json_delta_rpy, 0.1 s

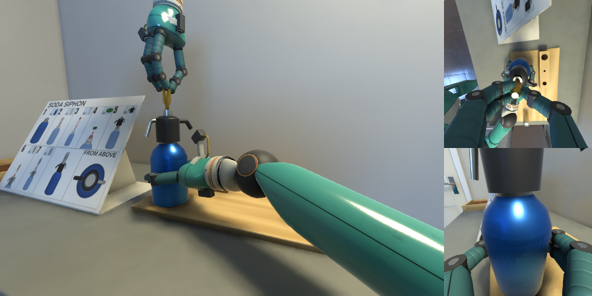R 512 312 79, 26 95 -17, 96 -27 1, 69, tips 0 -44 145, 12 42 145, -12 43 146. L 514 304 275, -6 1 -100, 99 -11 -6, 8, tips 0 12 145, 12 -12 146, -12 -13 146. Base. Head 23 8. Camera 187 36 196, 91 39 -15, 39 -92 0

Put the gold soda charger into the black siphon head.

{"right": {"grip": 0.43}, "left": {"position": {"x": -0.2, "y": -0.5, "z": -2.2}, "grip": 0.00}}
